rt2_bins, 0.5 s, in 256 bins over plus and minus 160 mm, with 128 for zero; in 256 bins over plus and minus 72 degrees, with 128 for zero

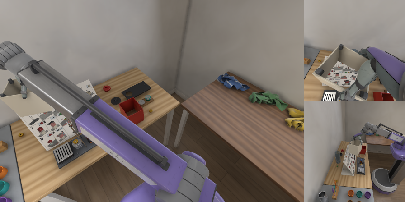R 711 323 451, -1 30 -95, 96 -26 -9, 93, tips 15 -21 117, 21 110 115, 4 108 121, -12 115 114, -28 113 90. Base. Camera 22 130 894, 55 -36 -75, -55 -84 0

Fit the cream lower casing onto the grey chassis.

0 127 127 129 128 128 128 1 126 128 128 128 128 128 128 127 128 127 128 128 128 128 127 88 56 128
